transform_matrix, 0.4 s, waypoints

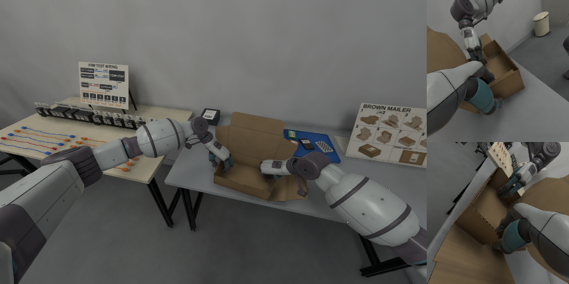R 709 -130 26, 34 -6 -94, 25 97 3, 0, tips 22 46 153, 29 64 154, 6 63 153. L 702 107 29, -1 -3 -100, 13 99 -4, 16, tips 22 -46 150, 30 -82 154, 6 -82 154. Base. Camera 202 19 655, 73 18 -66, 24 -97 0
right matrix: -0.907 0.246 0.341 0.709 0.241 0.969 -0.059 -0.130 -0.345 0.029 -0.938 0.026; gripper: 0.000; thumb: 0.022 0.046 0.153; index: 0.029 0.064 0.154; middle: 0.006 0.063 0.153
left matrix: -0.992 0.128 -0.009 0.702 0.129 0.991 -0.035 0.107 0.005 -0.036 -0.999 0.029; gripper: 0.016; thumb: 0.022 -0.046 0.150; index: 0.030 -0.082 0.154; middle: 0.006 -0.082 0.154
base: 0.000 0.000 0.000

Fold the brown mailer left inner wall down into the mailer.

right matrix: -0.912 0.241 0.332 0.708 0.234 0.970 -0.063 -0.130 -0.338 0.020 -0.941 0.011; gripper: 0.001; thumb: 0.023 0.064 0.148; index: 0.029 0.055 0.150; middle: 0.007 0.062 0.152
left matrix: -0.992 0.129 -0.012 0.705 0.130 0.990 -0.048 0.112 0.006 -0.049 -0.999 0.028; gripper: 0.000; thumb: 0.023 -0.057 0.147; index: 0.030 -0.066 0.150; middle: 0.006 -0.075 0.152
